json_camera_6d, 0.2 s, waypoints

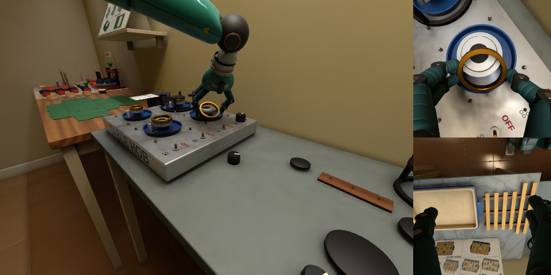R 399 106 -291, 0 90 44, -71 -31 63, 126, tips 0 -75 146, 12 74 147, -12 74 147. L 12 -98 546, -19 54 82, 98 1 21, 65, tips 0 42 145, 12 -39 147, -12 -39 146. Base. Head 45 26. Camera 241, 0 -90 -44
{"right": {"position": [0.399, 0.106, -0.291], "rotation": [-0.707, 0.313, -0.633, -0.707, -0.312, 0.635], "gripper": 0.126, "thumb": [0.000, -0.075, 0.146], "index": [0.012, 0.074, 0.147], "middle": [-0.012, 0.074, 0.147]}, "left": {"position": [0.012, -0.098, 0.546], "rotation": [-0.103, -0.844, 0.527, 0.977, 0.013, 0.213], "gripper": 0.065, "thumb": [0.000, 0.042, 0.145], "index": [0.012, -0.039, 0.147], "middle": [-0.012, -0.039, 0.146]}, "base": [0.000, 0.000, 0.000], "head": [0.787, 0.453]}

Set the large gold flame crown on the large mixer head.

{"right": {"position": [0.399, 0.105, -0.291], "rotation": [-0.707, 0.313, -0.634, -0.707, -0.312, 0.635], "gripper": 0.126, "thumb": [0.000, -0.075, 0.146], "index": [0.012, 0.074, 0.147], "middle": [-0.012, 0.074, 0.147]}, "left": {"position": [0.012, -0.103, 0.545], "rotation": [-0.103, -0.844, 0.527, 0.977, 0.013, 0.211], "gripper": 0.050, "thumb": [0.000, 0.031, 0.144], "index": [0.012, -0.029, 0.146], "middle": [-0.012, -0.030, 0.145]}, "base": [0.000, 0.000, 0.000], "head": [0.784, 0.453]}
